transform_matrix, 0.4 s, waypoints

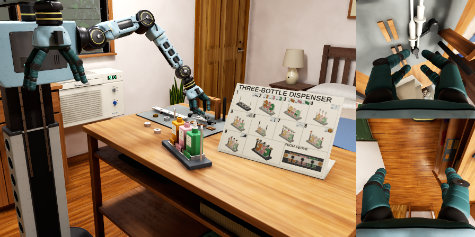R 551 -125 385, 0 0 -100, 0 100 0, 112, tips 19 -66 131, 19 66 131, -19 66 131, -19 -66 131. L 267 721 79, 38 30 -87, 7 93 36, 22, tips 18 19 131, 19 -19 131, -19 -19 131, -19 19 131. Base. Camera 1355 -445 548, -70 64 -31, 67 74 1
right matrix: -1.000 0.001 0.004 0.551 0.001 1.000 -0.001 -0.125 -0.004 -0.001 -1.000 0.385; gripper: 0.112; thumb: 0.019 -0.066 0.131; index: 0.019 0.066 0.131; middle: -0.019 0.066 0.131; ring: -0.019 -0.066 0.131
left matrix: -0.921 0.073 0.382 0.267 0.200 0.931 0.304 0.721 -0.333 0.356 -0.873 0.079; gripper: 0.022; thumb: 0.018 0.019 0.131; index: 0.019 -0.019 0.131; middle: -0.019 -0.019 0.131; ring: -0.019 0.019 0.131
base: 0.000 0.000 0.000

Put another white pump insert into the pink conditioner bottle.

right matrix: -1.000 0.002 0.001 0.556 0.002 1.000 0.000 -0.125 -0.001 0.000 -1.000 0.382
left matrix: -0.923 0.075 0.378 0.271 0.200 0.932 0.303 0.721 -0.329 0.356 -0.875 0.077; gripper: 0.021; middle: -0.019 -0.018 0.131; ring: -0.019 0.018 0.131
base: -0.001 0.000 0.000
